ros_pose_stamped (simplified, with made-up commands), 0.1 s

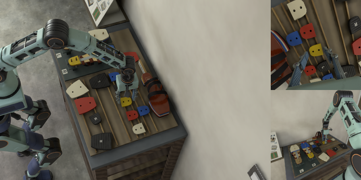R 568 -190 53, 0 0 -100, -99 12 0, 65. Base. Camera 191 -1049 1612, 24 48 -84, 93 -37 5
pose: {position: {x: 0.5677, y: -0.1902, z: 0.0533}, orientation: {x: 0.662, y: -0.750, z: -0.001, w: 0.000}}
gripper: {position: 0.0653}
base: {forward: 0.0000, left: 0.0000, turn_left: 0.000}

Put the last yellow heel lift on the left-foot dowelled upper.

pose: {position: {x: 0.5675, y: -0.1903, z: 0.0448}, orientation: {x: 0.661, y: -0.750, z: 0.000, w: 0.000}}
